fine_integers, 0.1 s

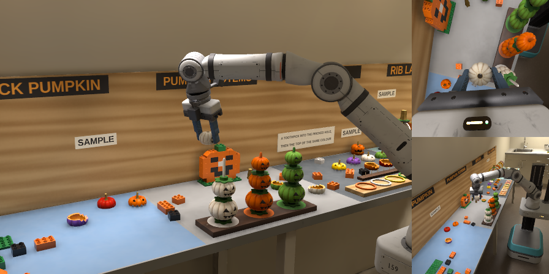R 456 -504 1043, -29 -10 -95, -30 95 -1, 52. Base. Camera 1152 578 1334, -52 -82 -22, -84 54 1
45575,-50391,104287,4264,-27984,763,5210,0,0,0

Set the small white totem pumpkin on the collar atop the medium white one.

46649,-45036,106062,1191,-28249,276,4729,-3,-1,0
